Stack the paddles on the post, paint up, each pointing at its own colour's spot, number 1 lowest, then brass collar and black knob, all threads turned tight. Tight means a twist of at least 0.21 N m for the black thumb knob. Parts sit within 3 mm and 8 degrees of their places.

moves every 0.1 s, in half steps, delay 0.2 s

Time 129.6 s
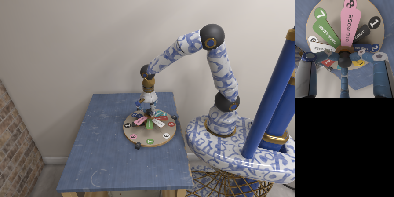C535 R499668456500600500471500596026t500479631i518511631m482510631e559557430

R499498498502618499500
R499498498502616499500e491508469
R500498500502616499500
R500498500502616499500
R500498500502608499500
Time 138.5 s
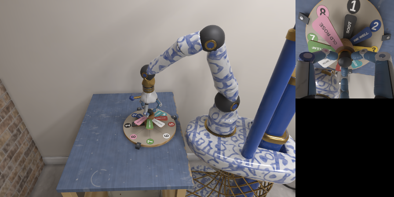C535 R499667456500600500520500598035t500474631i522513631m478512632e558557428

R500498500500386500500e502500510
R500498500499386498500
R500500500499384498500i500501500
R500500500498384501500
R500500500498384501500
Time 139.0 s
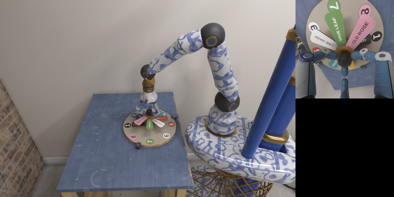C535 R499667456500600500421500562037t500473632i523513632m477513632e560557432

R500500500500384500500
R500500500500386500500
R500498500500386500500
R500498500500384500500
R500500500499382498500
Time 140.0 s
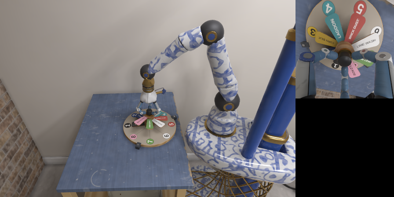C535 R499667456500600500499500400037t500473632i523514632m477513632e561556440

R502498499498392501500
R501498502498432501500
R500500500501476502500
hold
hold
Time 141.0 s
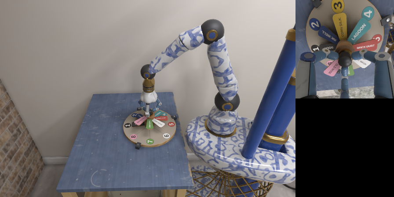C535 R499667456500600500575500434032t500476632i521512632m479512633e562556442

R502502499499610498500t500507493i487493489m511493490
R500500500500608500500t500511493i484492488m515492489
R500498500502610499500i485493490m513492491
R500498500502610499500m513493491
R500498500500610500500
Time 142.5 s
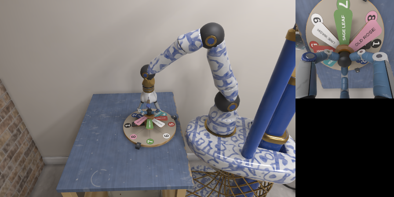C535 R499668456500600500421500561026t500479631i518510631m482510631e560557432

R500498500501610502500
R500498500501608502500e495504476
R499498498502608499500
R499498498502610499500
R500498500500610500500
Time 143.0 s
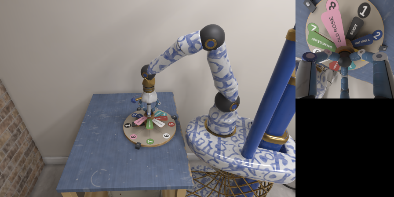C535 R499668456500600500513500599026t500479631i518511631m482510631e558558428

R500498500500610500500
R498498501502610499500m512490491
R500498500502604499500
R500500500500564500500i483498490m509485491
R500500500500524500500
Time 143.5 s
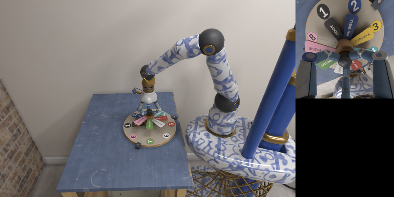C535 R499668456500600500592500539027t500479631i520507631m485515631e556559421

Ri482502491m507483492
R500500500500500500500i482503491m506482492
hold
Ri481504491m506481492
hold
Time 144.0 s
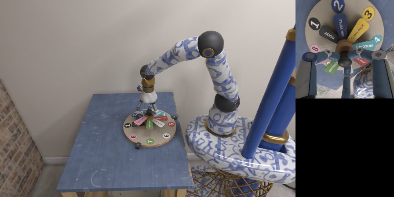C535 R499668456500600499599500512026t500479631i520504631m486516630e555560419

Rm506480491
Rt500508495i484500491m508483492
Rt500504498i493499497m505494497
R499498498t500500499i500499500m501500500
Rt500499500i501500500m499501500
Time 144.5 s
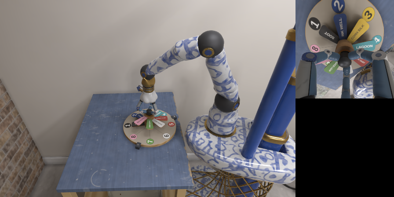C535 R499668456500600499599500512026t500479631i520506631m484515631e555560419

R500496500t500498500i501501500m498500500
R500496500t500498500i501502500m497500500
R500496500t500496500i502503499m496501500
R500480500t500491502i508508501m489502502
R500458500t500491503i507509503m489501503
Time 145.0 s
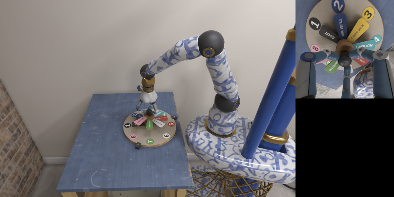C535 R499667456500600499599500512031t500477631i522506632m483517631e556560419

R490436502503496507500t500493503
R476418505506492517500i502504502
R453420511509488529500m498499501
R430438518511484536500i500501501
R419450517514482537500
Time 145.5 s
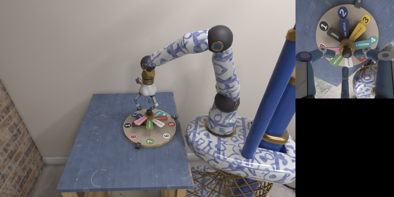C535 R496653456493600502599506514051t500466634i529516634m472518634e565555422

R423454516513484536500i500501500
R439464514510490526500
R455474512507492519500
R475486507
hold
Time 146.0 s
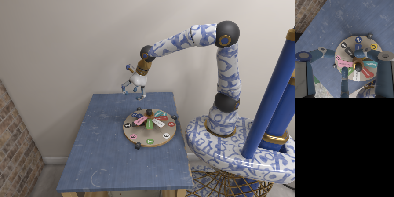C535 R476639461463593509590533529052t500466635i529517635m471517635e569554425

hold
hold
R500500500
hold
R500502500
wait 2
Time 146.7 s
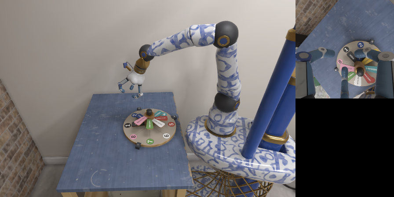C535 R473637462459591510588536532052t500466635i529517635m471517635e569554426

hold
hold
hold
hold
hold
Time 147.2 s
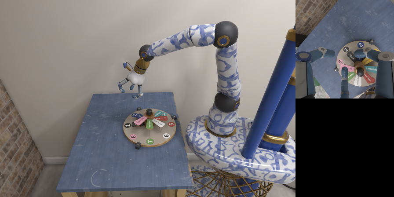C535 R473638462459591510588536532052t500466635i529517635m471517635e569554425

hold
hold
hold
hold
hold
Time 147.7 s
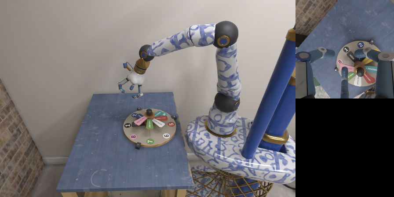C535 R473638462459591510588536532052t500466635i529517635m471517635e569554425

done
